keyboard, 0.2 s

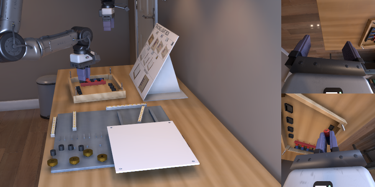R -247 421 1529, 0 100 0, -61 0 -79, 13. L -178 291 2057, 0 100 0, -9 0 -100, 94. Base. Camera 521, -1 31 95, 100 3 0

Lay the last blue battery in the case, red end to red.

R> a8 w41 e8 x13
